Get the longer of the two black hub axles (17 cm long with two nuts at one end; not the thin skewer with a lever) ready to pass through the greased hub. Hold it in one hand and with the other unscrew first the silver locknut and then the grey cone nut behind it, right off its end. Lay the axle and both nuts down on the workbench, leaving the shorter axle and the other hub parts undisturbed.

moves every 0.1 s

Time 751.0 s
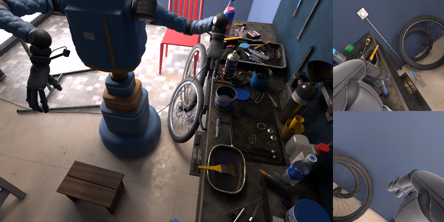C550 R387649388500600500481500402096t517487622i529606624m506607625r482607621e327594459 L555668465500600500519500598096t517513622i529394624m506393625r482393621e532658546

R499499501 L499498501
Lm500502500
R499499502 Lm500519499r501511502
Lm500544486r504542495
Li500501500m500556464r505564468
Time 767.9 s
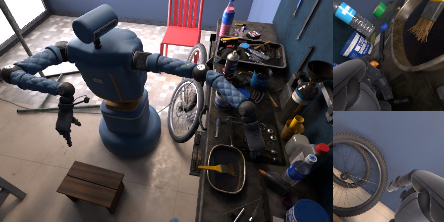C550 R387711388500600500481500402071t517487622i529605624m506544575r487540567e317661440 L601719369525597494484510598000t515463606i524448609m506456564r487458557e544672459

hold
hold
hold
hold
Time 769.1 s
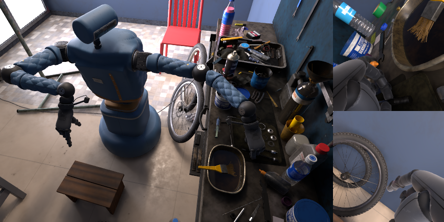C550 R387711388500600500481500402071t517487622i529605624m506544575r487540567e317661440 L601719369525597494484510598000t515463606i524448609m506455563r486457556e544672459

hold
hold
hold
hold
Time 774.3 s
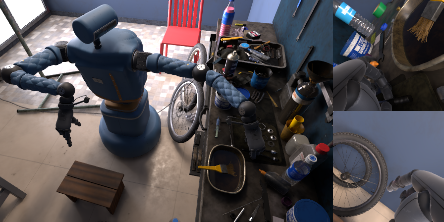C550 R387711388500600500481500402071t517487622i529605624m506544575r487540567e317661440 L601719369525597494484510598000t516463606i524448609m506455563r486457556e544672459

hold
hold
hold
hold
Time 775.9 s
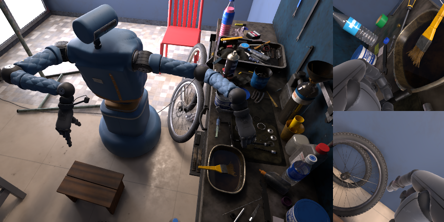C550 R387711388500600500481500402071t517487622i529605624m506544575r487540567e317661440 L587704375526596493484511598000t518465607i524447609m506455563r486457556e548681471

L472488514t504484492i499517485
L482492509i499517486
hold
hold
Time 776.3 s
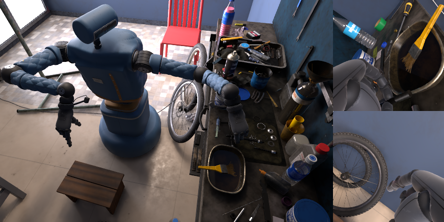C550 R387711388500600500481500402071t517487622i529605624m506544575r487540567e317661440 L581702378525597494484511598000t517464607i524447609m506455563r486457556e548687474

hold
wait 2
L499498501
L499498500
hold
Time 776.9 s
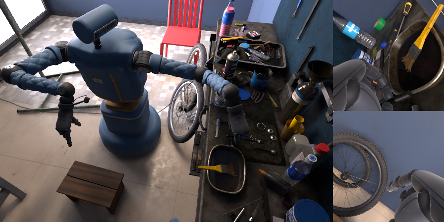C550 R387711388500600500481500402071t517487622i529605624m506544575r487540567e317661440 L581702378525597494484510598000t517464607i524447609m506455563r486457556e548686473

L499498501
hold
hold
R499496502 L499496502
R499489502e502494502 L500489503e500491500
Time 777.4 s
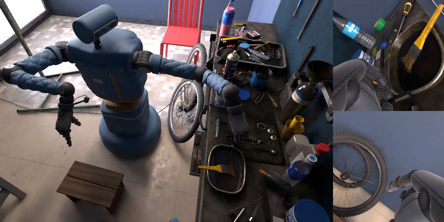C550 R387710388500600500481500402071t517487622i529605624m506544575r487540567e317660440 L581701378525597494484510598000t517464607i524447609m506455563r486457556e548686473

R500481502499500500500e503486505 L500480503499500500500e500484499
R500474503e504482507 L499472503e500478498
R499476502e504482507 L499475502e500475499
R499480501e504483506 L499479501e500473501
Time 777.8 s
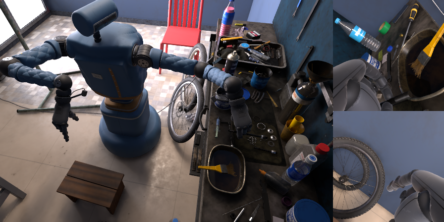C550 R387701389500600499481499402071t517487622i529605624m506544575r487540567e318652443 L581692378525597493484511598000t517464607i524447609m506455563r486457556e548679473

R499483501e504485506 L499482501e501475503
R499483501e504485506 L499481502t505486493i499517485e501475503
R499481501e505483506 L498480502e501472504
R499480500e505483506 L498480501e501467504
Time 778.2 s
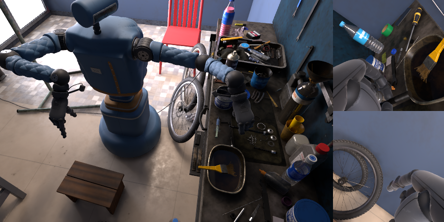C550 R387692389500600500481500402071t517487622i529605624m506544575r487540567e319645446 L581683378525597493484511598000t517464607i524448609m506455563r486457556e548668475

R499485500e505485506 L499484501e501466504
R499493500e504491504 L499491501e501474504
R499499500501500500500 Le501488501
hold
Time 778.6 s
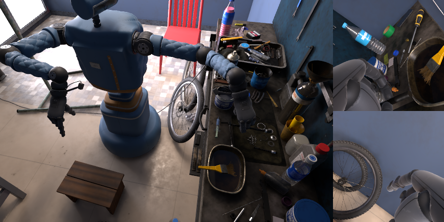C550 R387690388500600501481501402071t517487622i529605624m506544575r487540567e320640448 L581681378525597494484511598000t517464607i524448609m506455563r486457556e549658476

hold
hold
L499496504500500499500
Ri500499501
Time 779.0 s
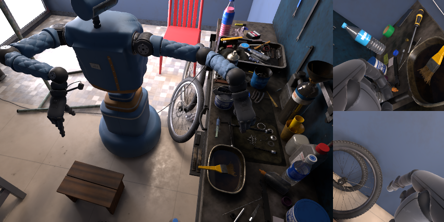C550 R387690388500600501481501402071t517487622i529605624m506544575r487540567e320640447 L581681377525596494484511598000t517464607i524448609m506455563r486457556e549658476

R502499501501501498500t500506502i499489502 L493499504500502500500e499510497
R506499502503504496500t500511502i498483500 L485500506499505500500e497528498
R511498502505506493500t500512502i499486499 L478501508497508499500e496536500
R515498502506508491500t500511500i499490493 L474502511497511499500
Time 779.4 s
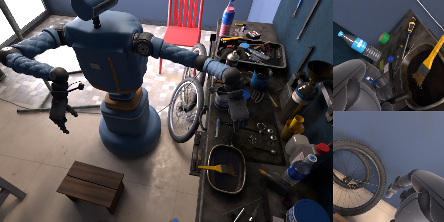C550 R390690388506600505476506403054t517497624i527589624m506544575r487540567e322641447 L576681379525596490491513599000t517464607i524448609m506455563r486457556e548669476

R517499502507510489500t500510495i499490487 L469502512497512499500
R518499503508511488500t500509491i499489486 L465503512497513499500
R518499503509511488500t500511485i499490490 L464504512497514499500
R519499502509510488500t500511487i499490496 L464503512497514499500
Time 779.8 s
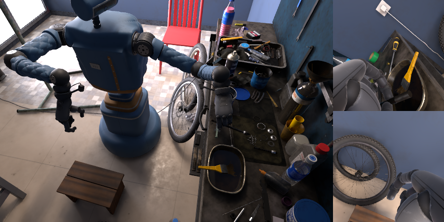C550 R400690389527595516462526411032t517512613i527575609m506544575r487540567e327644444 L560684383524595479514518597000t517464607i524448609m506455563r486457556e545683479

R520499502509511488500t500511492 L464503513497514499500
R520499503509511488500t500511497 L464504512496515499500
R519499503509511488500t500505499i500496500 L464504512496515500500
R519500503508511488500t500503500i500497500 L464504512497514500500
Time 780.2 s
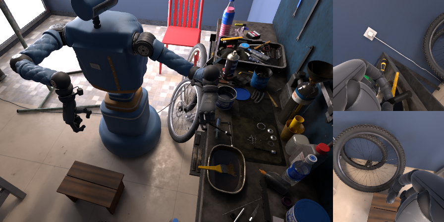C550 R410690390547585523455546423017t517522608i526568609m506544575r487540567e333648443 L544686388519593469535523591000t517464607i524448609m506455563r486457556e541694482

R519499503508511488500t500501500 L464503512497514499500
R519499503509511488500t500502500 L465503512497515499500
R519500503509510488500t500503500 L465504511497514500500
R520500503508510488500t500501499i500498499 L465504511496514500500
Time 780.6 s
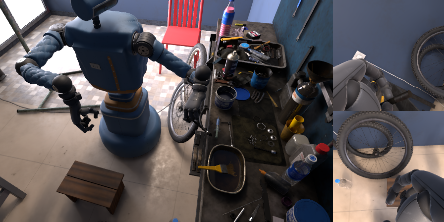C550 R419690391563573525453562437015t517524608i526567609m506544575r487540567e337652442 L530688392514591462552526582000t517464607i524448609m506455563r486457556e537700485

R519500504508511488500t500503498i499495498m500500498r500500498 L465504512496514499500
R520500504509511487500t500501500i500499500m500499500r500501500 L465504512497514499500
R519500504509511487500t500503499i500498499m500500499r500500499 L465504512497515499500
R520500504509511488500t500500501i500503501m500500501r500500501 L465503511496515499500
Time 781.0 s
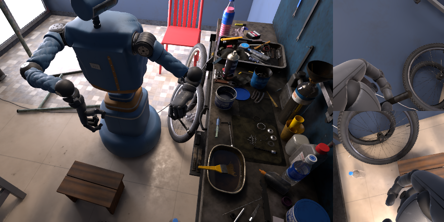C550 R428690392580557522457578454011t517526607i526564608m506544574r487541566e340658441 L514691396506589455569529567000t517464607i524448609m506455563r486457556e534705488

R520500504509511488500 L465504512496514500500
R520501504508511488500e506511500 L465504512497514500500
R520500504508511488500e503504500 L465504511497514499500
R520500505509511488500e502498500 L465504511496514499500
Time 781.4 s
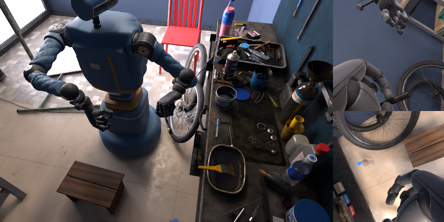C550 R439690393592536512468591475012t517526608i526566609m506544575r487540566e342662441 L497694401496586449583531546000t517464607i524448609m506455563r486457556e531709489

R520500505509511488500e502497500 L466504511496514500500
R520500505508510488500e503497500 L466504512496514500500
R520500505509510488500e503498500 L466504512497514499500t505486494
R520500504509511488500e505504500 L466503511497514499500
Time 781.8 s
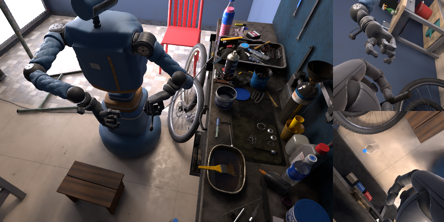C550 R448690394598520502480598490012t517526608i526566609m506544575r487540566e342660441 L483696405487584447590532529000t517464607i524448609m506455563r486457556e529712489

R519500504508511488500e506510500 L469503510497513499500
R518500505507509489500 L473502508497511500500
R515500505506507492500 L478501507497509500500
R511500504505506494500 L484501506498507500500
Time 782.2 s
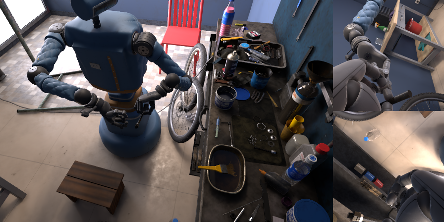C550 R456690395599505489496600504012t517526608i526566609m506544575r487540566e345664441 L471698408478582446594532511000t517464607i524448609m506455563r486457556e527713487

R506499503503504496500 L490500504499504500500
hold
L499498502
hold
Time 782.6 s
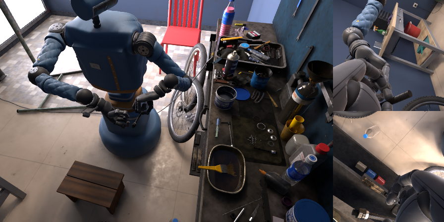C550 R458690395599502486499600507012t517526608i526566609m506544575r487540566e345665442 L468698409476581447594532508000t517464607i524448609m506455563r486457556e527713487

hold
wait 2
R499497502 L500499501
hold
L500498501
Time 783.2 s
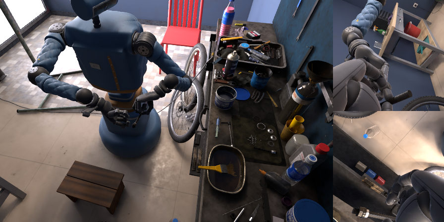C550 R458690396599502486499600507012t517526608i526566609m506544575r487540566e345665442 L469698409476581447594532508000t517464607i524448609m506455563r486457556e527713487

hold
hold
R506500500501501499500
R513501499
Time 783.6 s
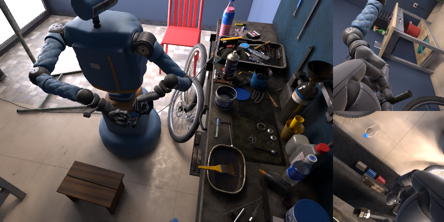C550 R460690395599501485500600508012t517526608i526566609m506544575r487540566e346665442 L469698409476581447594532508000t517464607i524448609m506455563r486457556e527713487

R517502499502501499500
R516501499502501499500
R512501500502501499500
R508500500 Lt504486495i499518484
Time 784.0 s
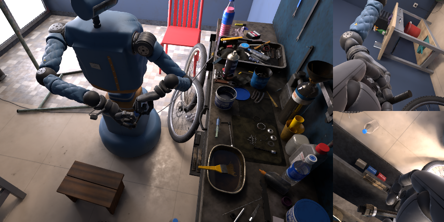C550 R466692394599500484501599511012t517526608i526566609m506544575r487540566e354666442 L469698409476581447594532508000t517464607i524448609m506455563r486457556e527713487

R504500500500501500500
R501499501
hold
hold
Rt500503500i500498500
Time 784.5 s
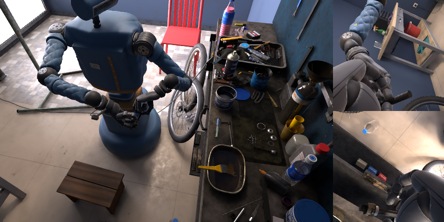C550 R467692394599501483501599510012t517526608i526566609m506544575r487540566e355666442 L469698409476581447594532508000t516464607i524448609m506455563r486457556e527713487

Rt500505500i500496500
Ri500495500
Ri500495500
Ri500495500
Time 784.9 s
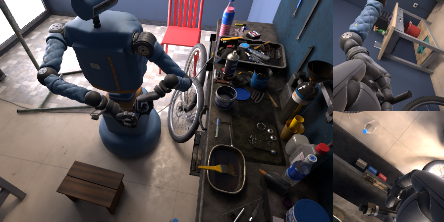C550 R467692394599501483501599510005t517531608i525561609m506544575r487540566e355666442 L469698409476581447594532508000t516464607i524448609m506455563r486457556e527713487

Rt500501500i500495500
Rt500502500i500495500
Rt500503500i500495500
Rt500504500i500495500
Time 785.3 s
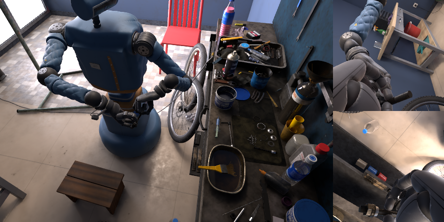C550 R467692394599501483501599510000t517533608i525555609m506544575r487540566e355666442 L469698409476581447594532508000t516464607i524448609m506455563r486457556e527713487

Rt500504500i500495500
Rt500502498i500497498
Rt501509495i499492494m500500498r500500498
Rt503516491i499486489m500500497r500500497
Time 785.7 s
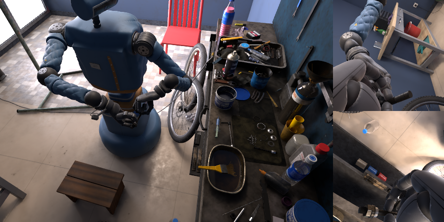C550 R467692394599501483501599510000t517535607i525553609m506544574r487540566e355666442 L469698409476581447594532508000t516464607i524448609m506455563r486457556e527713487

Rt503517491i499484488
Rt504518491i499483487m500500497r500500497
Rm500500497r500500497
Rm500500497
Rm500500497r500500497
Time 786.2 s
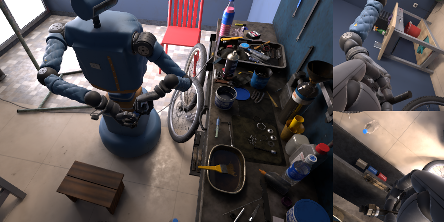C550 R467692394599501483501599510000t516536607i525554609m506544569r487540561e355666442 L469698409476581447594532508000t516464607i524448609m506455563r486457556e527713487

hold
Ri498482486m500500497r500501497
hold
Lt504490496i499514488
Rm500500497r500501498 Lt501496499i499505497
Lt500501500i500499500
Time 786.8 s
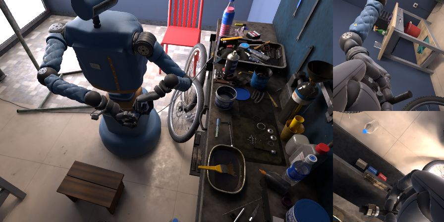C550 R467692394599501483501599510000t516536607i525554609m506544565r487542558e355666442 L469698409476581447594532508000t516464607i524448609m506455563r486457556e527713487

Li500499500
Lt500502500i500498500
Lt500502500i500498500
L499499501t500506500i501493499m500500502r500501502
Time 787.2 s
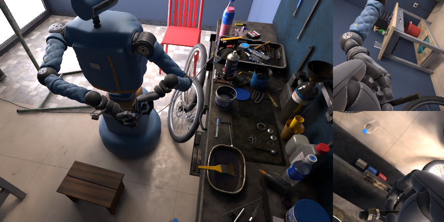C550 R467692394599501484501599510000t515537606i524553609m506544563r487542556e355666442 L469698409476581447594532508000t516467607i525445609m506455563r486457556e527713487

Lt500511500i501487499m500500506r500501505
Lt501509500i501488500m500502507r500500506
Lt501505500m500501508r500501505
Lm500500506r500501505
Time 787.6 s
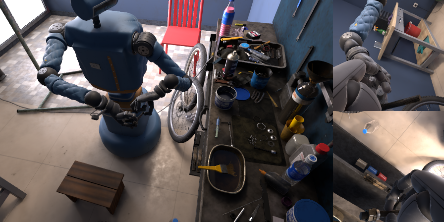C550 R467692394599501483501599510000t515537606i524553609m506544563r487542556e355666442 L469698409476581447594532508015t517476607i526432609m506457571r487458562e527713487

Lm500499504r500501504
Lm500500503r500501504
Rt507516492m500501500r500501500
Lm500500501
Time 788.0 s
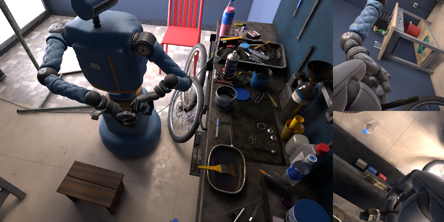C550 R467692394599501483501599510000t515537606i524553609m506544563r486543556e355666442 L469698409476581447594532508015t517476607i526432609m506457575r487460567e527713487

L500495503
L501492504
L501489505
L501486507
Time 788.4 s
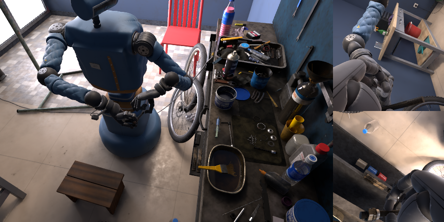C550 R467692394599501483501599510000t515537606i524553609m506545563r486543556e355666442 L469696410477581447594532508015t517476607i526432609m506456575r487460567e528712486

L501484508
L502482508
R499499502498499500500 L503479508501500500500
R499499502495498500500 L503477508502499500500
